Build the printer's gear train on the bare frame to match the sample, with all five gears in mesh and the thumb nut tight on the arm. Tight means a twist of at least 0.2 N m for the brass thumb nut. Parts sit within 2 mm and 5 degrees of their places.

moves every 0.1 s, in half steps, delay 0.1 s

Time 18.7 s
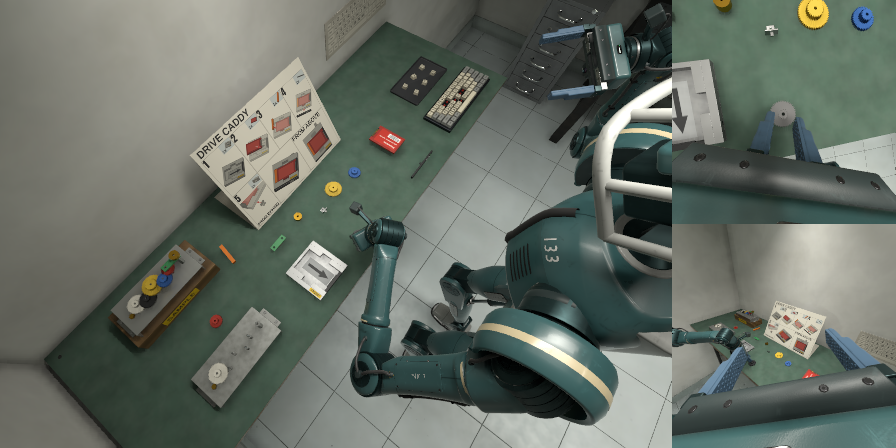C566 R602624392402517499494472596110e667689394 L515731346478591536585500552027e519695253

L494532511
L497524503
L500514500
hold
hold
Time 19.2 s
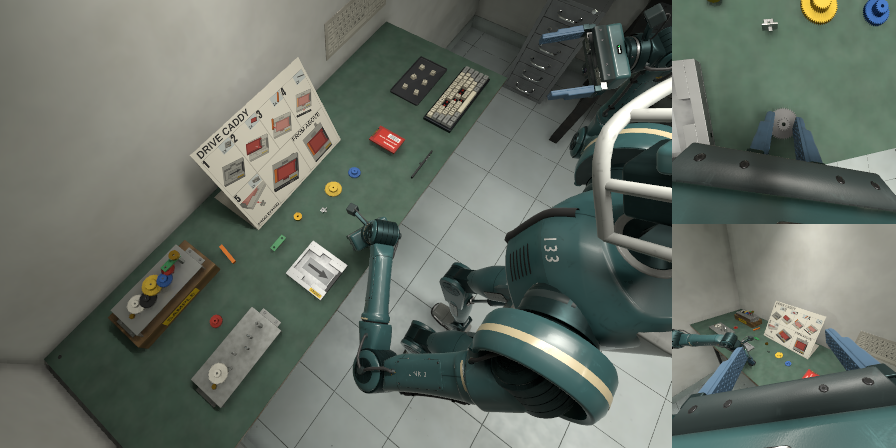C566 R602624392402517499494472596110e667689394 L514737347478591536585500552027e520696253

L500500500500500500481
hold
hold
hold
hold
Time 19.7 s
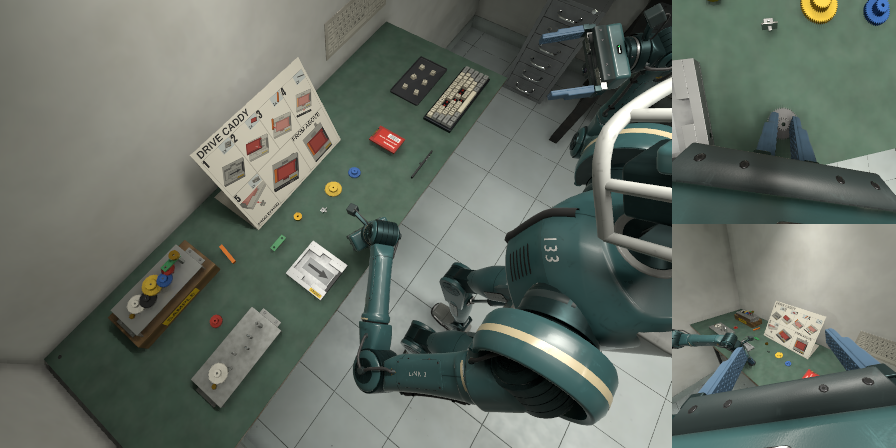C566 R602624392402517499494472596110e667689394 L514737347478591536585500552017e520696253

hold
L500488500
L500470500
L497444497
L490424490e483484502
L470422468500492500500
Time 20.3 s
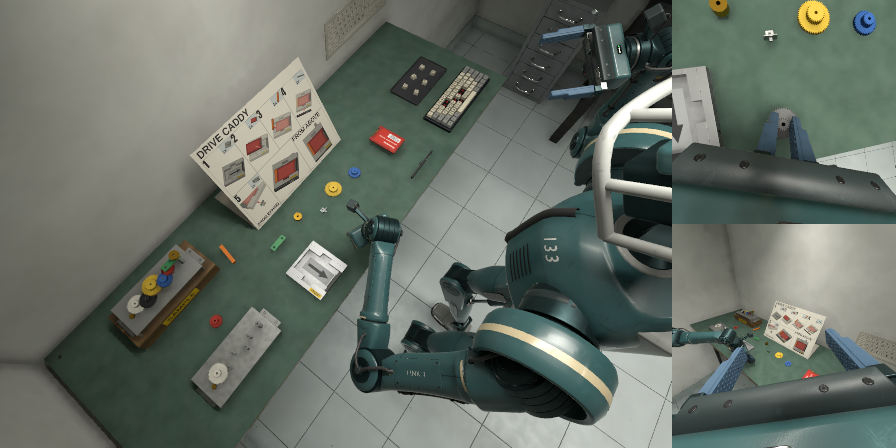C566 R602624392402517499494472596110e667689394 L513727347478591536585500552017e517694254

L450434447498482499500
L433456430498476499500
L427478422500474500500
L423492417500474500500
L423492417500474500500
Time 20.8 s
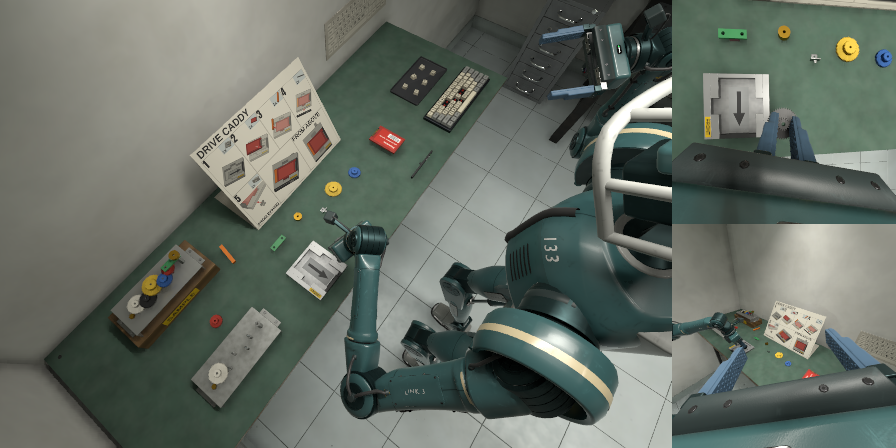C566 R602624392402517499494472596110e667689394 L494716327471591530572500570017e513688240

L425492418500474500500
L423492417500474500500
L425492415500474500500
L423492417499474502500
L422492416499474502500
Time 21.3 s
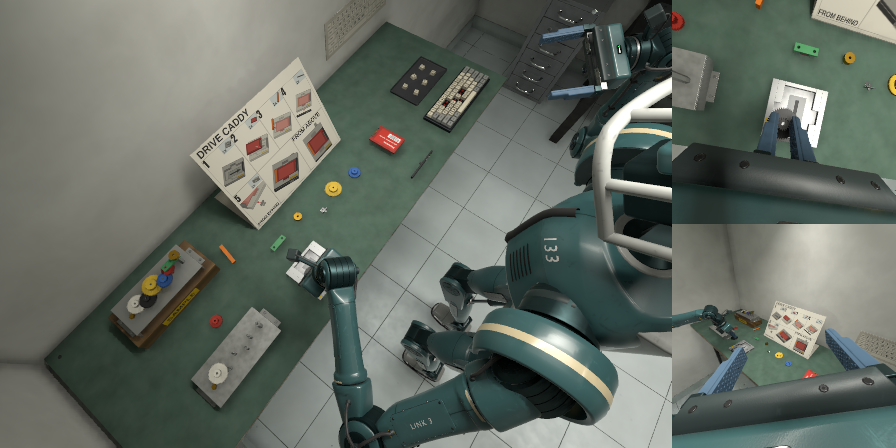C566 R602624392402517499494472596110e667689394 L477714307465591524555500583017e513680222

L425492418500474500500
L423490417500474500500
L426492417499474502500
L425490415499474502500
L426492417500474500500
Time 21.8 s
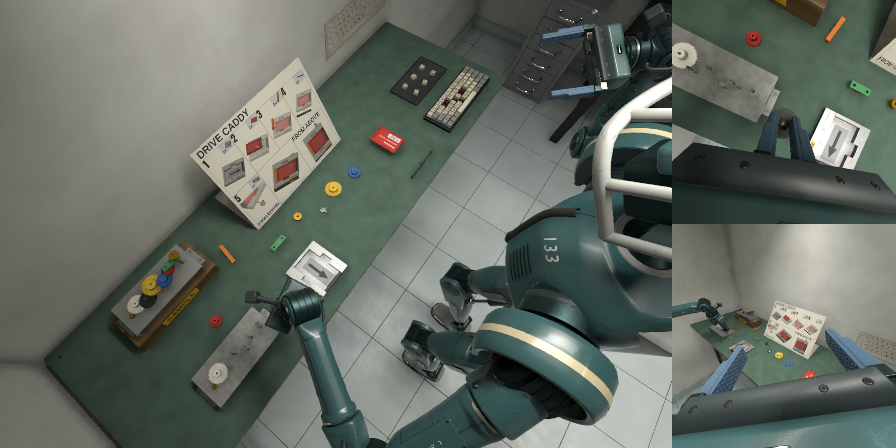C566 R602624392402517499494472596110e667689394 L455712283460591514532500595017e514671211

L423492417500474500500
L423494417500474500500
L428502418500472500500
L429512419500472500500
L437530428499474502500
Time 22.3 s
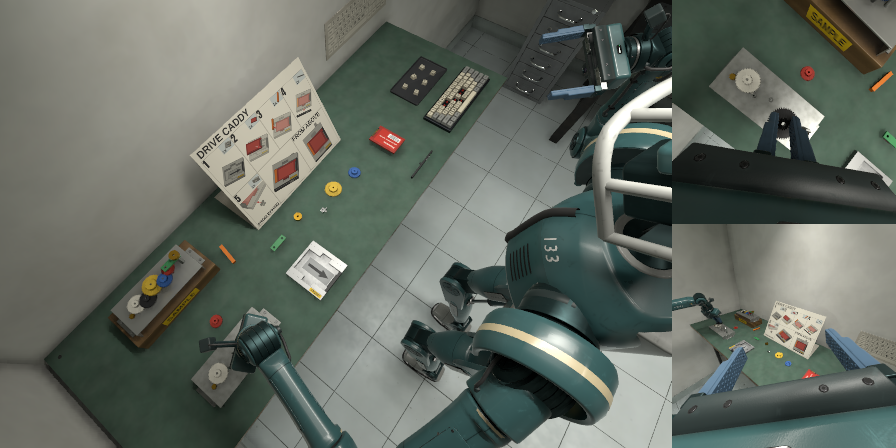C566 R602624392402517499494472596110e667689394 L438712263459591505511500599017e514666208

L450544444499478502500
L469542465499484502500
L482528480499490502500
L494514492
L497508497500498500500
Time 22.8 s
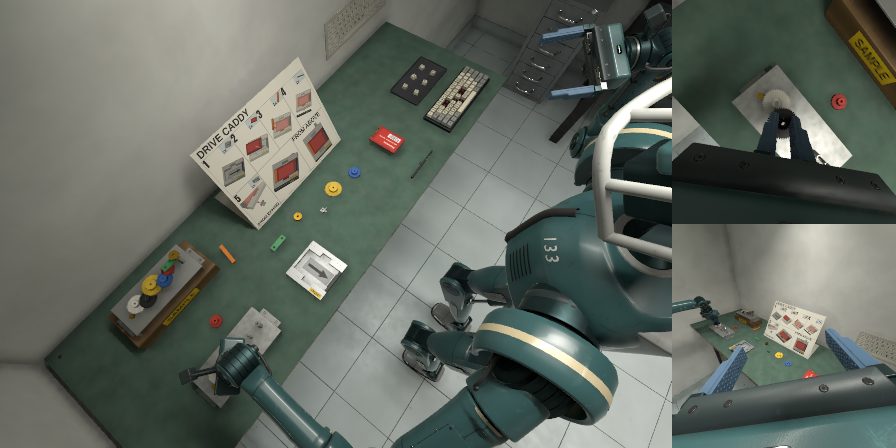C566 R602624392402517499494472596110e667689394 L430720254458591499498500600017e514669210

hold
L500502500
hold
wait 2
L502504501500502500500
L503508500500504500500
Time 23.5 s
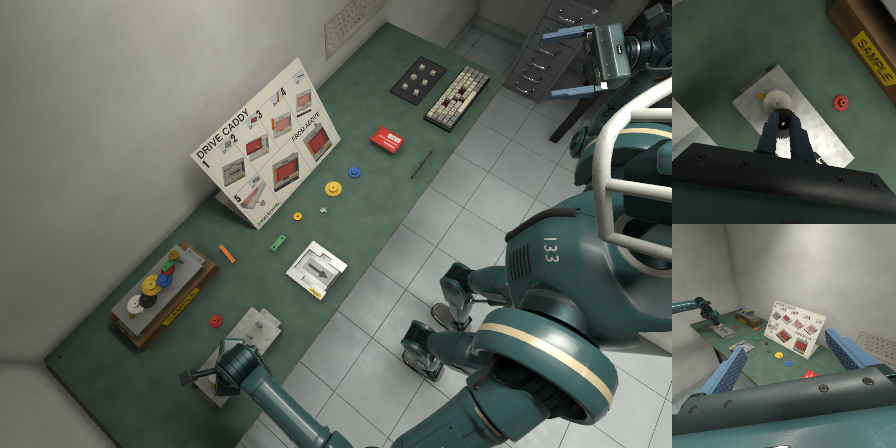C566 R602624392402517499494472596110e667689394 L430721254458591499498500600017e514669210

L503512500
L500512500
L500514500
L500516500
L500516500
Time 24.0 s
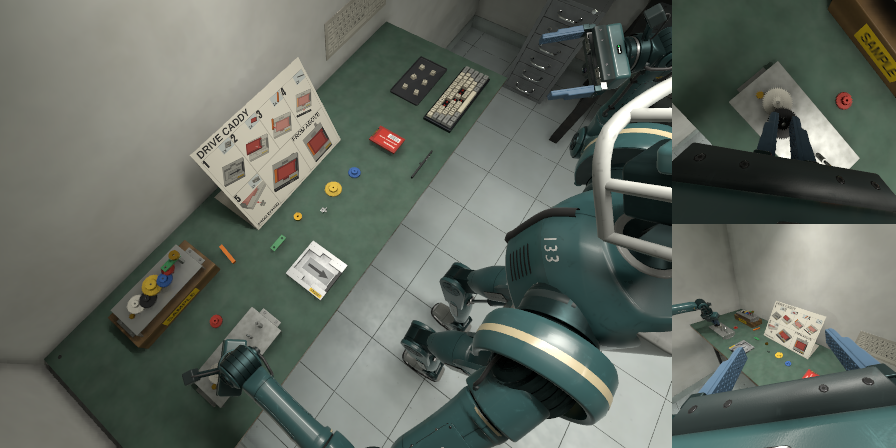C566 R602624392402517499494472596110e667689394 L430725254458591499499500600017e514670210

L500516500
L500514500
L500514500
hold
L500504500
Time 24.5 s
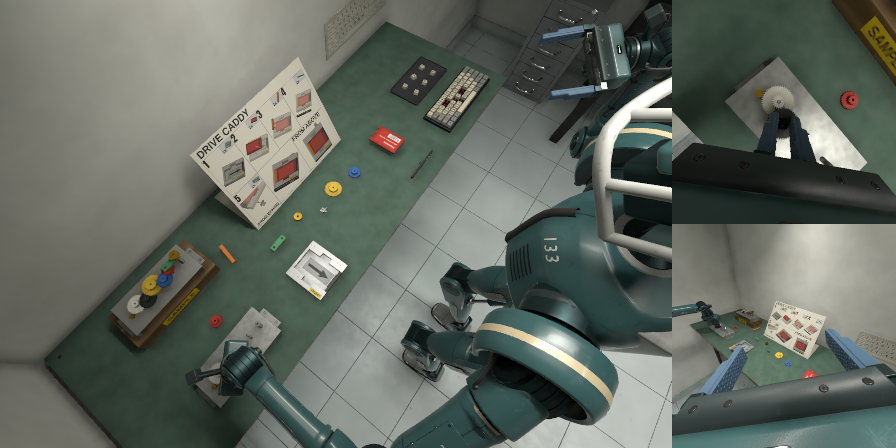C566 R602624392402517499494472596110e667689394 L430728254458591499499500600017e515671211

hold
hold
L500502500500500500515
L500502500500500500506
hold
hold
